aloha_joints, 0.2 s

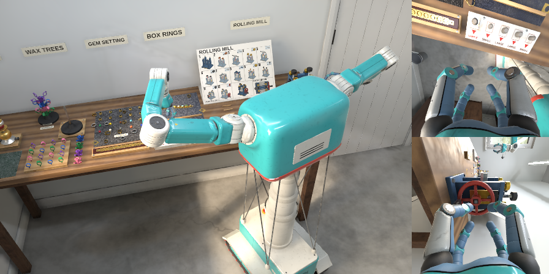R joints 17 100 -73 81 25 93 82, 290 -502 89, 36 93 -2, 67 -24 70, 38, tips 0 -26 123, 26 0 123, 0 25 123, -26 0 123. L joints 84 104 -65 117 -68 96 -16, 348 433 228, 1 1 -100, 63 -78 0, 38, tips 0 25 123, 25 0 123, 0 -26 123, -26 0 123. Torso joints 418. Base. Camera -874 874 1252, 66 -34 -67, -50 -86 -5
[1.468, 1.814, -1.132, 2.044, -1.193, 1.676, -0.286, 0.30, 0.000, 0.025, 0.123, 0.025, 0.000, 0.123, 0.000, -0.026, 0.123, -0.026, 0.000, 0.123, 0.300, 1.744, -1.280, 1.414, 0.428, 1.620, 1.425, 0.30, 0.000, -0.026, 0.123, 0.026, 0.000, 0.123, 0.000, 0.025, 0.123, -0.026, 0.000, 0.123, 0.418, 0.000, 0.000, 0.000]

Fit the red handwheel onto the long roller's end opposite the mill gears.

[1.468, 1.814, -1.132, 2.044, -1.193, 1.676, -0.285, 0.30, 0.000, 0.025, 0.123, 0.025, 0.000, 0.123, 0.000, -0.027, 0.124, -0.026, 0.000, 0.124, 0.290, 1.753, -1.281, 1.346, 0.435, 1.696, 1.447, 0.30, 0.000, -0.026, 0.123, 0.026, 0.000, 0.123, 0.000, 0.026, 0.123, -0.026, 0.000, 0.123, 0.418, 0.000, 0.000, 0.000]
